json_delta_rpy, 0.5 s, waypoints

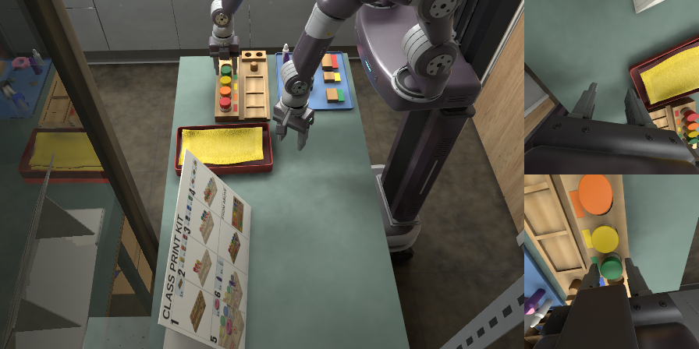R 540 -200 60, 1 1 -100, 100 -7 1, 48. L 379 222 170, -1 0 -100, 78 -63 -1, 50. Base. Camera 539 1010 1120, -6 -58 -81, -99 10 0

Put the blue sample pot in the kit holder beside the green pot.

{"right": {"position": {"x": -20.0, "y": 10.4, "z": 51.7}, "rotation": {"roll": 0.1, "pitch": 0.5, "yaw": 0.0}}, "left": {"position": {"x": -0.1, "y": 0.0, "z": 0.1}}, "base": {"forward": 0.1, "left": 0.1, "turn_left": 0.0}}
